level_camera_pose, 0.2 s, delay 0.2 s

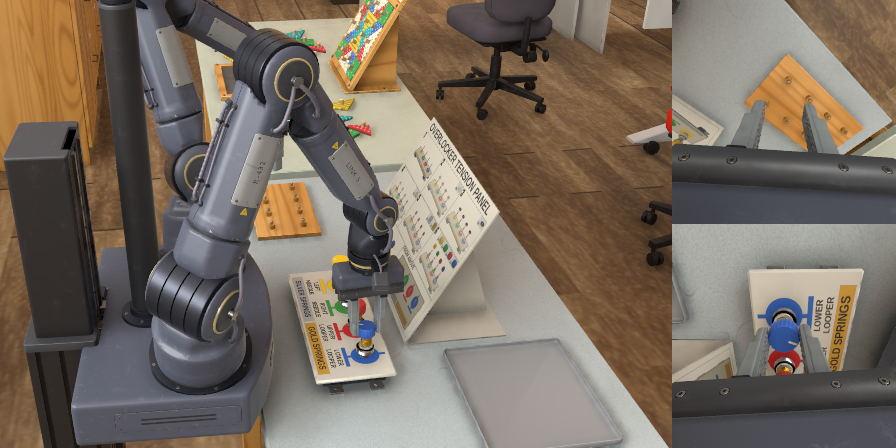R 64 887 1238, 0 100 0, -96 0 -27, 31. L -129 798 1697, 0 100 0, -74 0 67, 39. Base. Camera 1839, 1 49 87, 100 -1 0
R516722559500600500404500473031 L468699674500600500426500567039 B500500500

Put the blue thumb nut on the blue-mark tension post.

R516722559499600500420500560022
